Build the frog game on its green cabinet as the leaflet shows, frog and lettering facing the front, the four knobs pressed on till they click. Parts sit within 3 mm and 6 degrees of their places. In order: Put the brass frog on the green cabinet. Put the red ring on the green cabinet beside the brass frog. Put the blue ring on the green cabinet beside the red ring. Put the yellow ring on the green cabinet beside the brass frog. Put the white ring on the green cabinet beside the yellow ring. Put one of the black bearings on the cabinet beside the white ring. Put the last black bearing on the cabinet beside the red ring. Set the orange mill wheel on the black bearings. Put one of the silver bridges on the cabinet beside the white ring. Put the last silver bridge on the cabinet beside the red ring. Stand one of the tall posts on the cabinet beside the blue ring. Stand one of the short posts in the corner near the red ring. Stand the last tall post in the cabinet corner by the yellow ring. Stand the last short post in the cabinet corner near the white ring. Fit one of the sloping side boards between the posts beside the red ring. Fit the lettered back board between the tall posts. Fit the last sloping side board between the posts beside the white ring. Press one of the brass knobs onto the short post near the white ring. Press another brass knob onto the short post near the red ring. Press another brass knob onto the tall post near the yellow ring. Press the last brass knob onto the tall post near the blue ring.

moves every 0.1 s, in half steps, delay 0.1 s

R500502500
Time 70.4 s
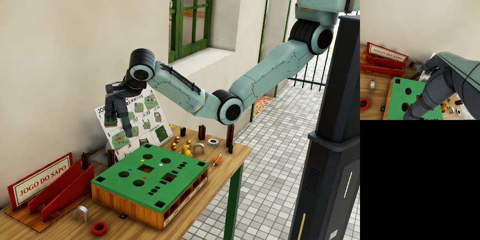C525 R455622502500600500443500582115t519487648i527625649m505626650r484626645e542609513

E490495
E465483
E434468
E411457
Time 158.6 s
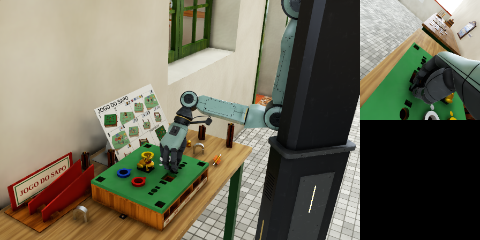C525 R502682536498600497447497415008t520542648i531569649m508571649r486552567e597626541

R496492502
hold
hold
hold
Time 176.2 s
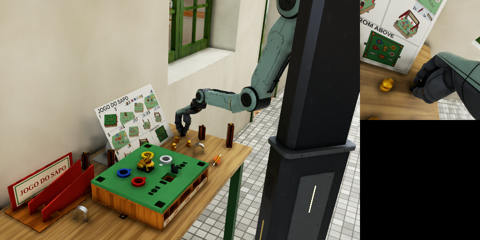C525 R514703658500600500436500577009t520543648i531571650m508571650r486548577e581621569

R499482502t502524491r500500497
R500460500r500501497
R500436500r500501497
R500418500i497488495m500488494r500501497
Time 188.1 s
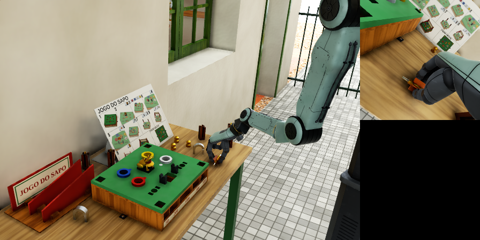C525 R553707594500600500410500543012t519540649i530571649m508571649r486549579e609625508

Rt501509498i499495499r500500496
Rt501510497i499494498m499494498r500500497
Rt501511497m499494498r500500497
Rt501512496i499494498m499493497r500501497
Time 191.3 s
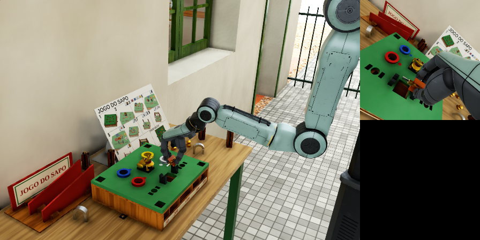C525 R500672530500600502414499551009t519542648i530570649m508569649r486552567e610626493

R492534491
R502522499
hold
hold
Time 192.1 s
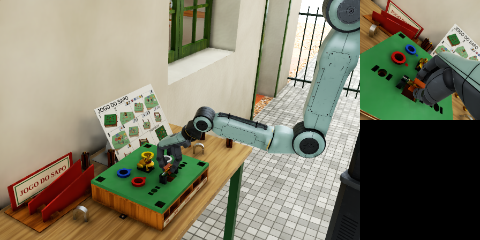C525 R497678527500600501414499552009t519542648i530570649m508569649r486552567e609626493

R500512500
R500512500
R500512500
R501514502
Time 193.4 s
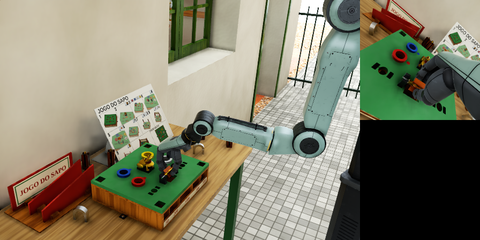C525 R497681527499600501415499552011t519540648i530570650m508570649r486552567e609626493

Ri500502500m500502500
Rt500496500i500505500m500505500
Rt501490500i500509500m500512500r500498505
Rt501489500i500509500m500512500r500499506
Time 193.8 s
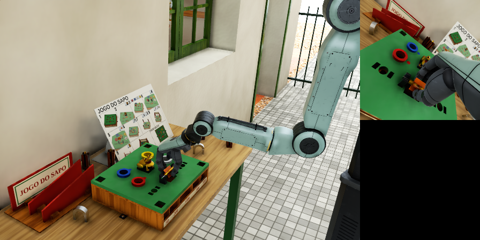C525 R497682527499600501414499552017t519537648i530574649m508574649r486552568e609626493

Rt501492501m500507501r500499506
Rt500499501m500501501r500499507
hold
R500498500t500499500i500503501m500501500r500499505
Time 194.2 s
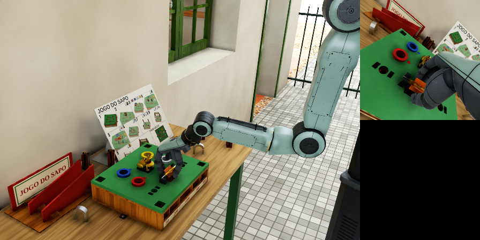C525 R497682527500600501414499552035t519528649i530581649m508583650r486550575e609626493

R500482500t500495500i500506501m500505500
R502462503500502500500t500491500i500509501m500509500
R510452526500510500500i500508500
R521456553500518500500
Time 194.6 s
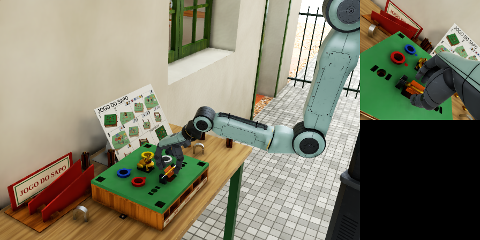C525 R498676528499600501415499553046t519523649i530588650m508589650r486549580e609626493

R532470581500526500500
R541486601500534500500
R543496609500536500500
R544500611500536500500
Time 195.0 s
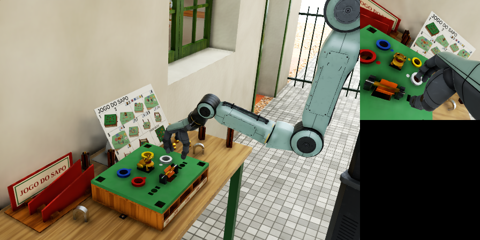C525 R504670544499600501427499568052t519521649i530592650m508591650r486549580e609626494

R544502611502538499500
R545502612502538499500
R544502611502536499500
R544504613501538497500
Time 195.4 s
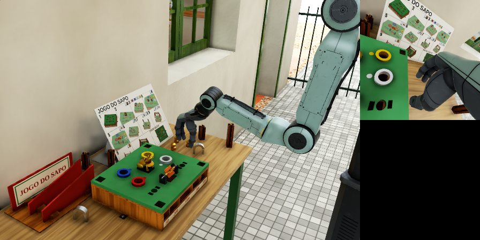C525 R515670572499600500451500587052t519521649i530592650m508591650r486549580e605626498

R544508613501538497500
R544512611502536499500
R543522609502536499500
R541530605502536499500
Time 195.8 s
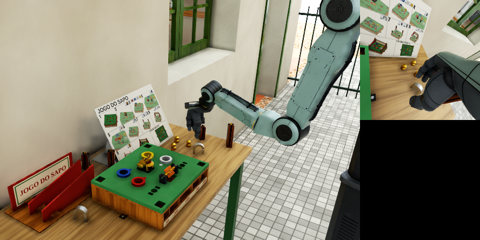C525 R525672596500600499478501597052t519521649i530592650m508591650r486549580e599624507

R531540583502532499500
R521546557502526499500
R511542528504516500500
R503534510504508500500
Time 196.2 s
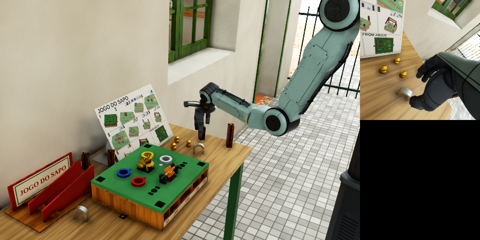C525 R532680613500600499500501600052t519521649i530592650m508591650r486549580e593621517

R500520500
hold
R500504500500500500500
hold
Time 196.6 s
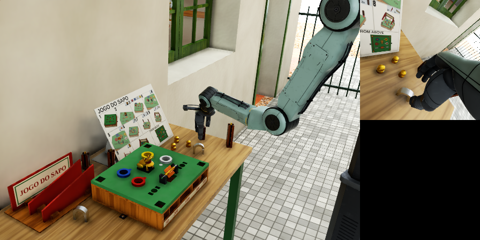C525 R532683613500600500502500600052t519521649i530592650m508591650r486549580e592620518

R498504501t500504500i500498500m500498500
R498514501t500507500i500494500m500494500
R500528500t500510500i500491500m500491500
R500544500t500511500i500489500m500489500
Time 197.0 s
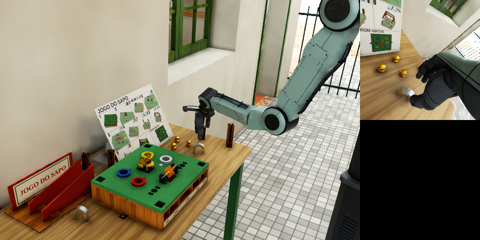C525 R532685613500600500502500600044t519525649i530588650m508588650r486549580e592620518

R498552501t500511500i500489500m500489500
R500550500t500511500i500489500m500489500
R500538500t500509500i500494500m500494500
R500528500t500504500i500494500m500494500
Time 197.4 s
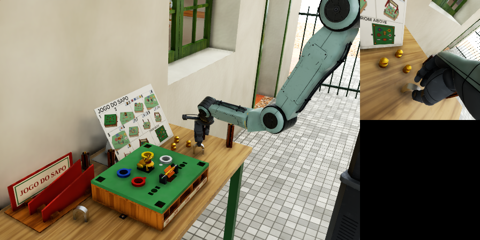C525 R532695613500600500502500600017t520538649i531575650m508574650r486549580e591620519

R500518500t500501499i500498499m500498499
R502512499t501510496i499494498m500494497r500500498
R500506500t502520493i499491497m500491496r500500496
Rt503526490i498489496m500489495
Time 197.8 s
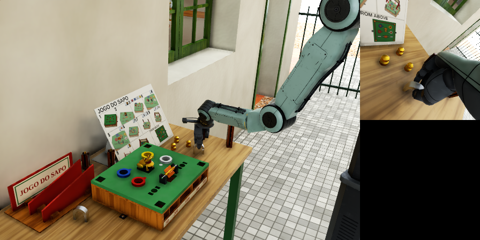C525 R532698613500600500502500600014t520539649i530572650m508572650r486549579e590619520

Rr500500497
Ri498488496m499489495r500500497
Rt502524492m499488495r500500497
Rr500501497
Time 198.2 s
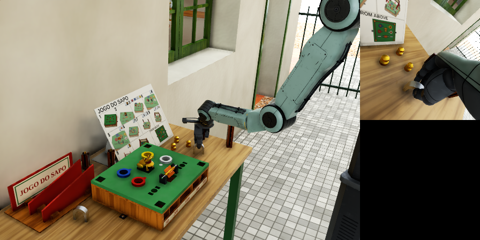C525 R532698613500600500502500600012t520541648i530572650m509572650r486549574e590619520

Rr500501497
R500500500
R500484500500498500500t503524491r500501497
R499462498500494500500
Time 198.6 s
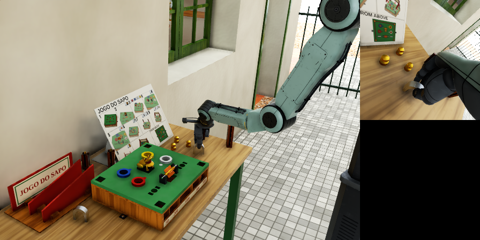C525 R532698613500600500502500600012t520541648i531572650m509572650r486550571e590619520

R497438490500482500500
R494424481500472500500r500501498
R485422458500464500500
R476428433500460500500
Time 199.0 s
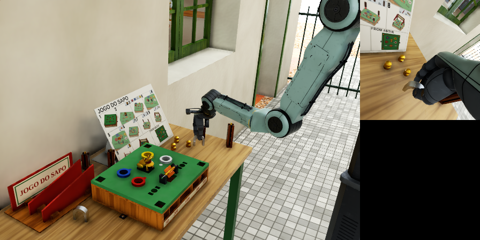C525 R531683610500600501486499599012t520541648i531572650m509572650r486551568e595621516

R471446413500458500500
R468466403500458500500
R465482398500458500500
R463492394498458501500
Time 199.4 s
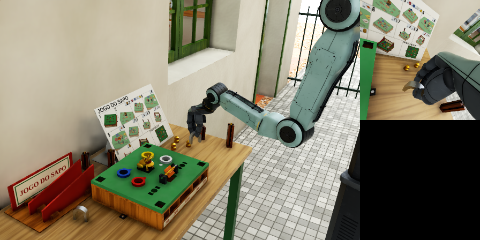C525 R525672591500600502456498590012t520541648i531572650m509572650r486552567e602625505

R463500394498460501500
R463502394498460501500
R465504393498458501500
R466504395498458501500
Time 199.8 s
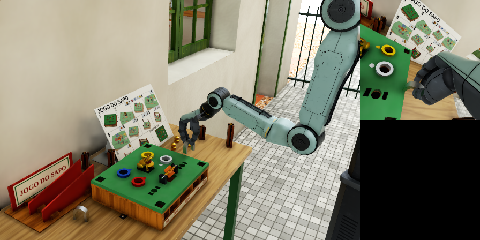C525 R517671567499600502430498572012t520541648i531572650m509572650r486552567e608626497

R470504411499464503500
R475506431499474503500
R486516460498484501500
R494524485
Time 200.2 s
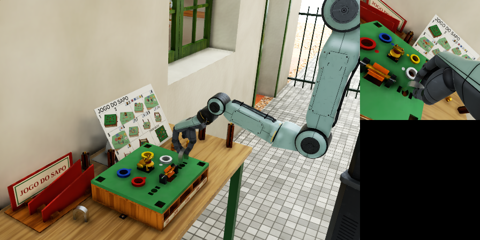C525 R511672550498600503415497553012t520541648i531572650m509572650r486552567e613627493

R498518497
hold
R500502500
hold
hold
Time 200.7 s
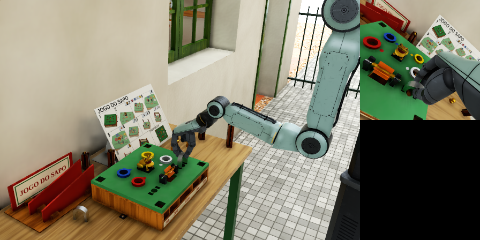C525 R511674549498600502415497552012t520541648i531572650m509572650r486552567e614627492

hold
R500504500501500502500
R500508500
R500512500
R500512500
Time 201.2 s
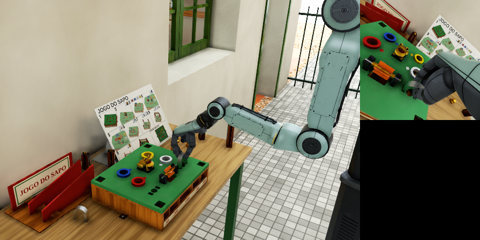C525 R511675549497600502415497552012t520541648i531572650m509572650r486552567e614627492

R500512500
R500514500
R500514500
R500512500
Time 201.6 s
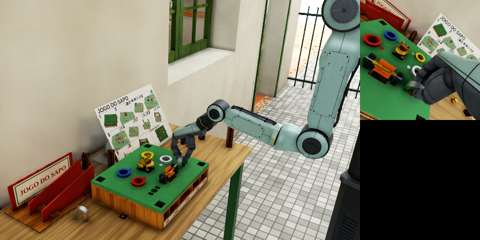C525 R511678549497600502415497552012t520541648i531572650m509572650r486552567e614627492

R500512500
R500510500
hold
hold
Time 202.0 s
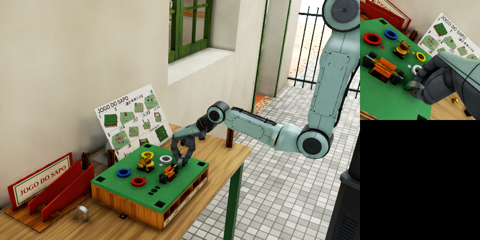C525 R511679549497600502415496552012t520541648i531572650m509572650r486552567e614627492

R500510500t502517494i499492497m499491496
Rt501505499i500498499m500497499
Rt500499500i500501500m500501500
hold
Ri500501500m500501500
Rt500500499i500501500m500501500
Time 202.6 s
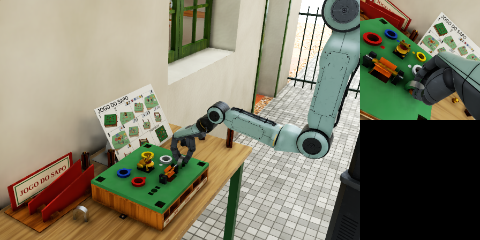C525 R511680549497600502415496552016t520539649i531573650m509574650r486552567e614627492

Rt500497500i500504500m500504500
Rt500493500i500507500m500507500r500498504
Ri500505500m499505500r500497507
Rt500496500r500497508
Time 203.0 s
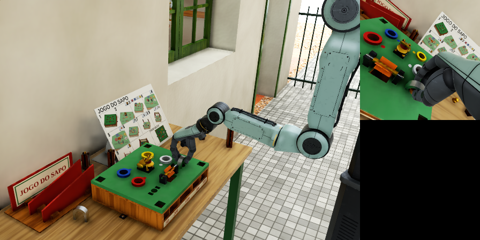C525 R511680549497600502415496552022t520536648i531577650m509577650r486551568e614627492

R500500500r500499507
R500482500t500496500i500504500m500504500r500500505
R500460500t500493500i500507500m500507500r500500504
R500442500t500490500i500510500m500510500
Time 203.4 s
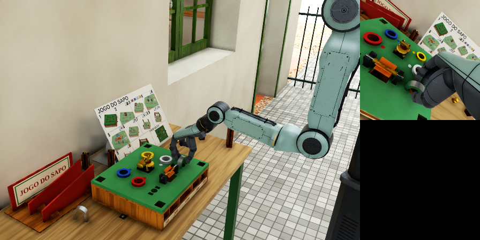C525 R511678549497600502415497552030t520532648i531580650m508581650r486548577e614627492

R500436500t500491500i500508500m500509500
R498448501
R500466500m500502500
R500486500i500501500
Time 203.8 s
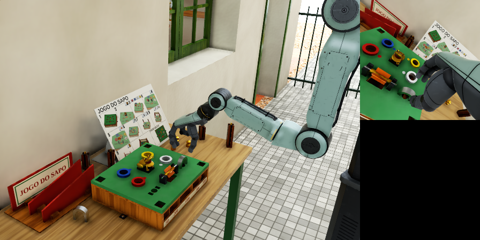C525 R511665549497600502415496552051t519521648i531591650m508591650r486548580e613627493

R500498500
hold
hold
hold
B505500502
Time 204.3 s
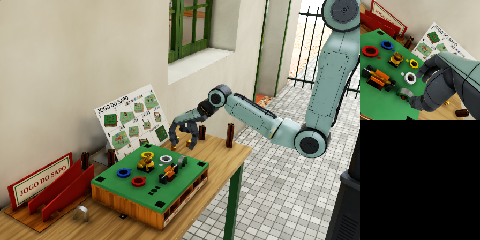C525 R511663549497600502415496552052t519520648i531591650m508592650r486548580e612627493

B515500507
B525500513
B534501517
B543501521
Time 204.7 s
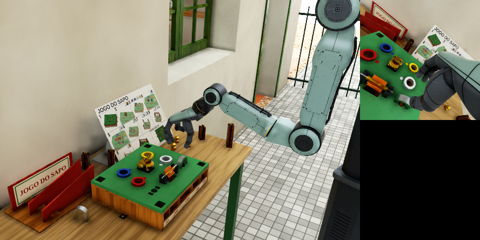C525 R504663551497600502413496550052t519520648i531591650m508592650r486548580e608627497

R496504502 B550501523
B554501525
B556501528
B558502529
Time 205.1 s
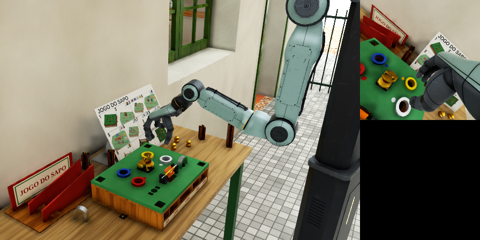C525 R483663559497600502410496543052t519520648i531591650m508592650r486548580e592627511

B557502530
B554501527
B550501523
B544501522
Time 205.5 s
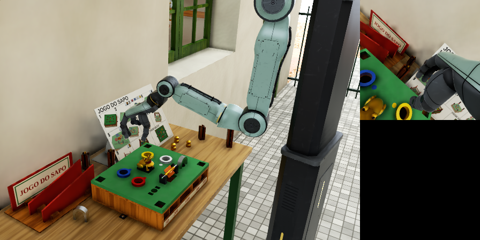C525 R459663564497600501406497535052t519520648i531591650m508592650r486548580e572627527

B536501519
B527501513
B518500508
hold
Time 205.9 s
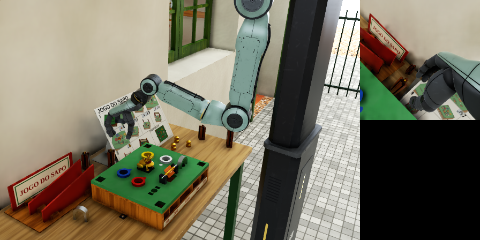C525 R445663566497600501405497530052t519520648i531591650m508592650r486548580e558627536

hold
hold
hold
hold
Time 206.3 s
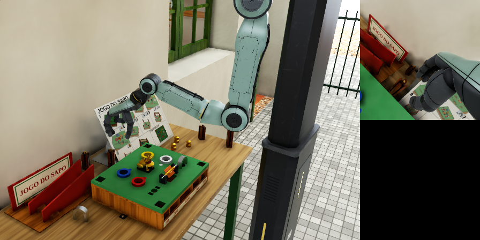C525 R445663566497600501405496530052t519520648i531591650m508592650r486548580e557627537

hold
hold
hold
hold
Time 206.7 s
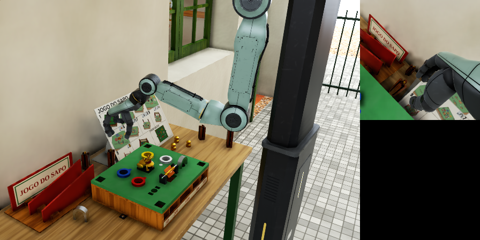C525 R444663566497600501405497530052t519520648i531591650m508592650r486548580e557627537

hold
R494502485500490500500
R488502466500480500500
R483502445500470500500
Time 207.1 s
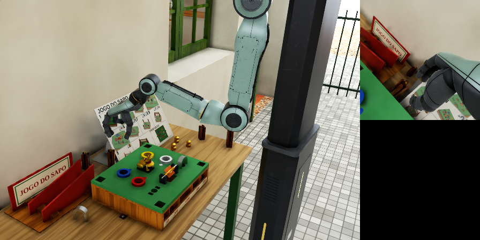C525 R444663565497600501404496527052t519520648i531591650m508592650r486548580e557627537

R476502428499460498500
R471502417499454498500
R469502409498448499500
R470502407498446499500
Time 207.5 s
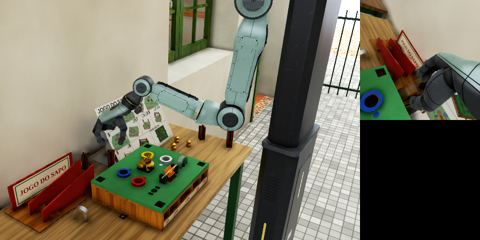C525 R438663547498600501400498494052t519520648i531591650m508592650r486548580e553626537

R468500407498446501500
R468502405498446501500
R468504405499446498500
R469506405499448498500
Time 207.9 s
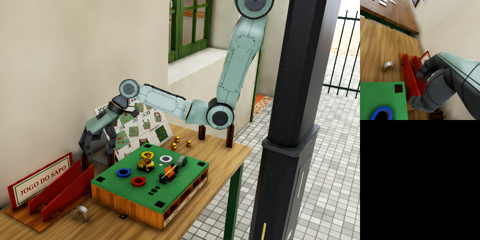C525 R431663526498600500411499454052t519520648i531591650m508592650r486548580e542625537

R468510405498448499500
R468518407498446499500
R469526411498446501500
R474540420500450500500
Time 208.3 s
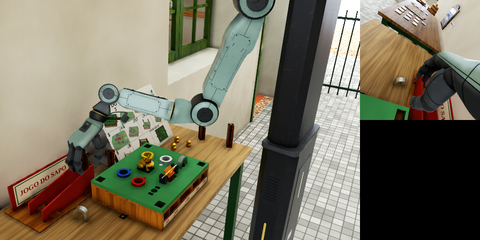C525 R425666505500600500437500422052t519520648i531591650m508592650r486548580e527621535

R477550432500452500500
R484554450498456501500
R490556470498464501500
R494548485500476500500
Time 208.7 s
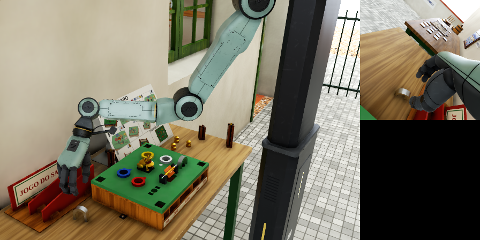C525 R420677492500600500468500405052t519520648i531591650m508592650r486548580e512614531

R498534494500486500500
R502520499498492501500
hold
R500504500
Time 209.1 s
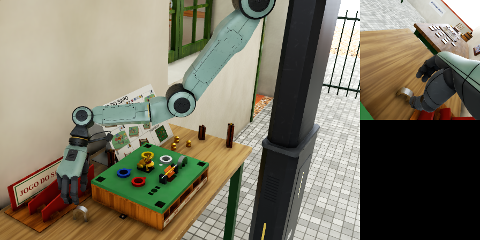C525 R420683491500600500478500402052t519520648i531591650m508592650r486548580e506611530

hold
Rt500501500i500499500m500499500
R500512500t500504500i500496500m500496500
R500526500500502500500t500508500i500492500m500492500
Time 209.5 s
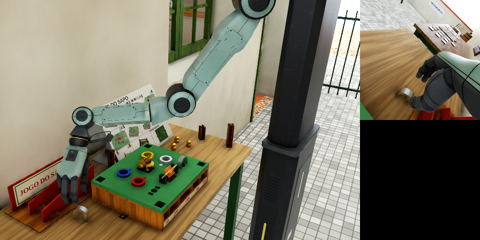C525 R420683491500600500478500403051t519521648i531591650m508591650r486548580e505611530

R500538500t500510500i500490500m500490500
R501550502t500511500i500489500m500489500
R501550502501502502500t500510500i500489500m500489500
R500542500t500509500i500489500m500489500
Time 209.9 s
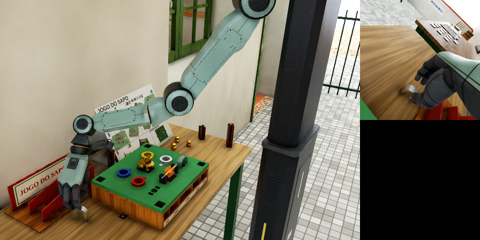C525 R420692491500600500477500403028t520532648i531579650m508579650r486548580e503609530

R499530498t500509500i500495500m500494500
R500520500500500500500t500502500i500495500m500495500
R500512500t500503499i499497499m500497499
Rt501512495i498492497m500492496r500500497
